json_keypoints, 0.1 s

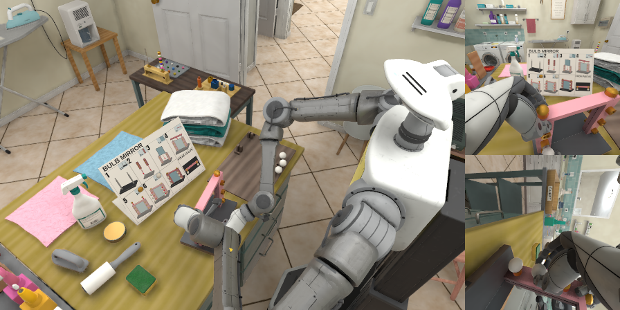R 507 224 120, 81 14 -57, -17 99 0, 22, tips 15 30 134, 27 68 135, 5 69 135, -11 46 60. L 565 230 209, 9 -54 -83, -99 -15 -1, 23, tips 15 -29 133, 25 -68 135, 6 -68 134, -11 -47 60. Base. Camera 157 669 1120, 35 -60 -72, -87 -50 -1
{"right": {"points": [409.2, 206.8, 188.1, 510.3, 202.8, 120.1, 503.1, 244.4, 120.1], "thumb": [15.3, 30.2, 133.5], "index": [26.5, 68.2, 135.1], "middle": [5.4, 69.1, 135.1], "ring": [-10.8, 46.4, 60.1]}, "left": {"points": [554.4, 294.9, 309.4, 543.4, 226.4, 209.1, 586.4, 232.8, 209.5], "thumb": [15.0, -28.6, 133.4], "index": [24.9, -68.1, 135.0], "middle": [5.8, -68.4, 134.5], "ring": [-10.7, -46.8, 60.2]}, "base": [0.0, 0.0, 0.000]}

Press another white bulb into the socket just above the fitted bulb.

{"right": {"points": [407.1, 208.1, 187.6, 506.7, 210.2, 119.0, 501.6, 239.6, 118.9], "thumb": [15.3, 29.2, 133.5], "index": [26.5, 69.2, 135.1], "middle": [4.4, 69.1, 135.1], "ring": [-10.8, 46.4, 60.0]}, "left": {"points": [554.9, 295.2, 309.5, 551.1, 228.1, 209.0, 579.4, 232.4, 209.2], "thumb": [20.5, -71.3, 115.0], "index": [22.9, -46.5, 127.2], "middle": [6.0, -48.4, 124.9], "ring": [-10.6, -46.2, 60.5]}, "base": [0.2, 0.1, 0.000]}
